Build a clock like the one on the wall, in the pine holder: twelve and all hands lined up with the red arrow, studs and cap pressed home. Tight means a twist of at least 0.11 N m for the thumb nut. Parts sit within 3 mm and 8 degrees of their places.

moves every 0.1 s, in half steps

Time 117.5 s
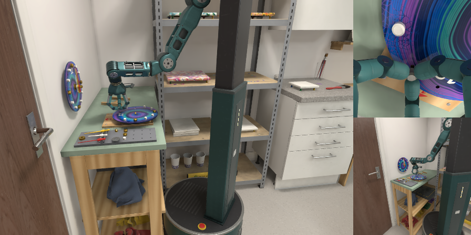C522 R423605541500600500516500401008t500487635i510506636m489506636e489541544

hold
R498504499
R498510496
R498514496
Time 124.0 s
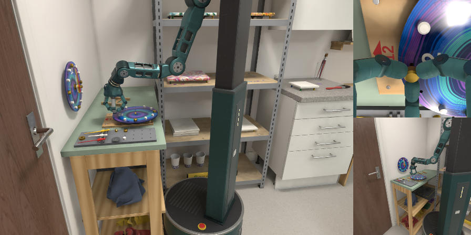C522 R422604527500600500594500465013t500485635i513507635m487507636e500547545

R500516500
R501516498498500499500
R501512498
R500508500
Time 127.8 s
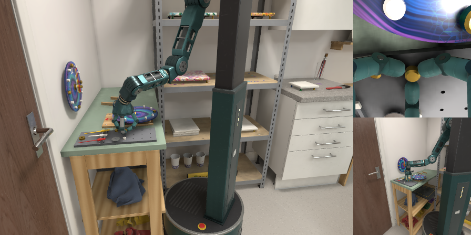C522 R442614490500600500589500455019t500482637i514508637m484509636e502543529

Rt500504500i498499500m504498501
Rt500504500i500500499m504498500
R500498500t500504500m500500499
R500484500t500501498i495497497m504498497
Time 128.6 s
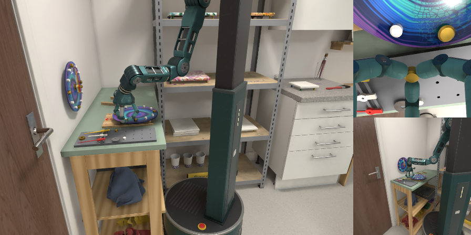C522 R443602498499600499584500445013t500485635i512507636m486508636e505545533

R499446597500538500500t500505497i491495494m509495494
R499456607501542498500i490494494m510495494
R501466611501544498500t500506497i489494493m510495493
R501482611501546498500
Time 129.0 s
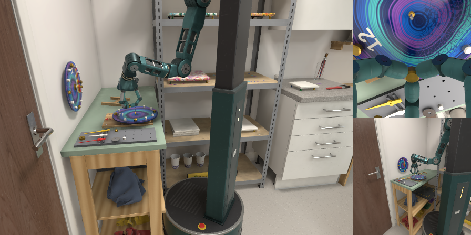C522 R443593522500600499562499421013t500486635i512507636m486508636e508548542

R500496613503546500500
R498512614503546500500
R500524613503546500500
R500532603501542498500
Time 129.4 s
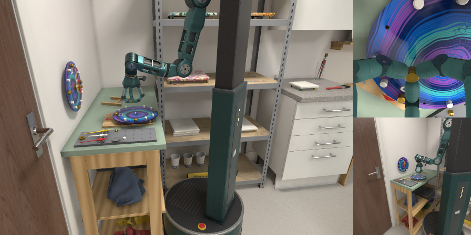C522 R443596546500600500531500405013t500486635i512507636m486508636e510550550

R499536590500536500500
R501536558502524501500
R501532526503510500500
R500518507
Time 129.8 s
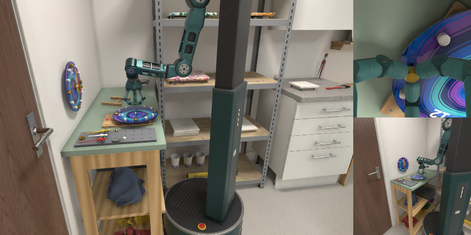C522 R443603557500600500517499401013t500486635i512507636m486508636e510550553

R500504500502500501500
hold
hold
R498508499
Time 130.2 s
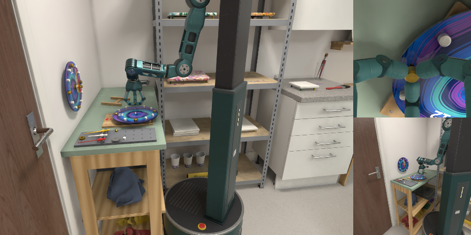C522 R443604557500600500516500401013t500486635i512507636m486508636e510550553

R498516499
R498516499
R500514500
hold
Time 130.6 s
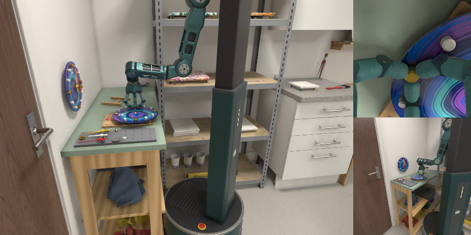C522 R442608557500600500517500401013t500486635i512507636m486508636e510550553

R500502500
hold
hold
Rt500503499i494497497m506497497
R500502500t500500499i499500500m501500500
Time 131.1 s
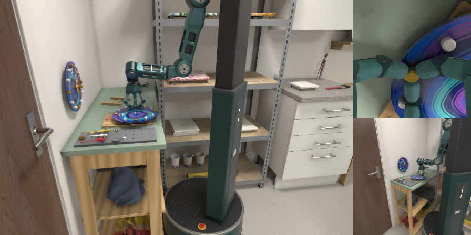C522 R442608557500600500517500401013t500485636i512507637m486508636e510550553

Rt500499500i501500500m499500500
Rt500498500i501501500m499501500
Rt500498500i502501500m498501500
Rt500497500i502501500m498501500
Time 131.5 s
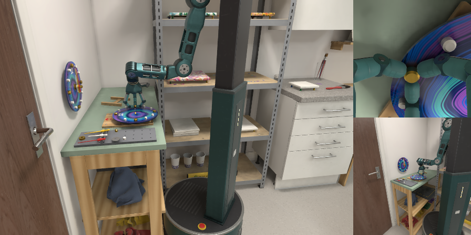C522 R442608557500600500517500401017t500483636i514508637m485509636e510550553

R500494500t500494500i507504500m494504500
R501484498i508505499m495503500
R501474496i505503499m497502500
R501466486500498500500i502501500
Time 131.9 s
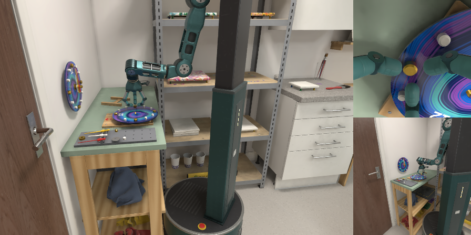C522 R443605556500600500517500401030t500478636i521512636m480512636e510550553

R501464453500486500500
R502466418500476500500
R504468395500472500500
R506472386498470499500
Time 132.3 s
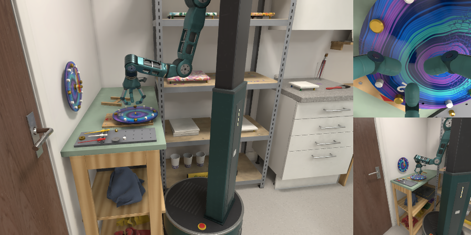C522 R443597541499600501531501405030t500477636i521512636m480512636e509550549

R505478385498468499500
R503486384498468499500
R503496384498468499500
R506504384498466499500
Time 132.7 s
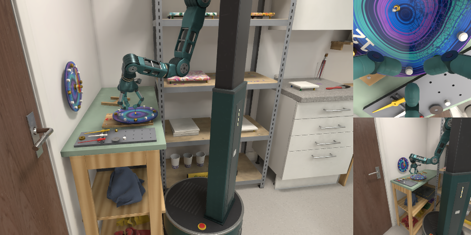C522 R444594515500600501553500415030t500477636i521512636m480512636e505547539

R506514384499468502500
R505524385499468502500
R505534388498468499500
R504540390498470499500
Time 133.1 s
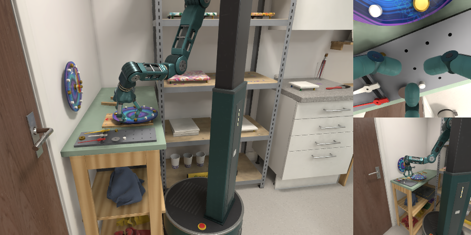C522 R445600486500600501575500434030t500477636i521512636m480512636e502542527

R502542398497472500500
R502542411497476500500
R502540444497484500500
R501534476
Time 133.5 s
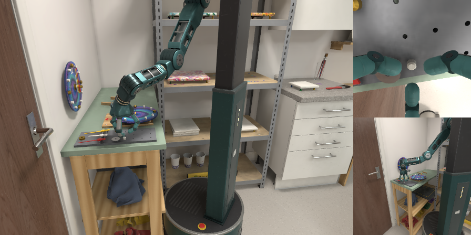C522 R446609470500600500584500446030t500477636i521512636m480512636e497534513

R501520496499498502500
hold
hold
R499500502
